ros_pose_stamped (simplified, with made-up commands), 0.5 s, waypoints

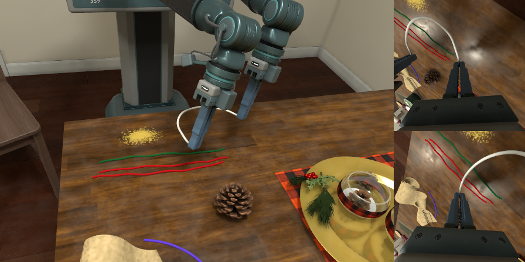R 813 -28 88, 21 -32 -92, -51 77 -39, 3. L 733 113 85, 21 -29 -93, -54 76 -35, 3. Camera 1261 -184 542, -71 25 -66, 26 96 8
right_pose: {position: {x: 0.8130, y: -0.0284, z: 0.0876}, orientation: {x: -0.282, y: 0.939, z: -0.189, w: 0.056}}
right_gripper: {position: 0.0035}
left_pose: {position: {x: 0.7331, y: 0.1128, z: 0.0847}, orientation: {x: -0.300, y: 0.937, z: -0.171, w: 0.057}}
left_gripper: {position: 0.0035}

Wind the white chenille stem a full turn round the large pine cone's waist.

right_pose: {position: {x: 0.7774, y: 0.0017, z: 0.0904}, orientation: {x: -0.452, y: 0.867, z: -0.183, w: 0.101}}
right_gripper: {position: 0.0000}
left_pose: {position: {x: 0.7663, y: 0.0988, z: 0.0893}, orientation: {x: -0.261, y: 0.944, z: -0.194, w: 0.059}}
left_gripper: {position: 0.0000}
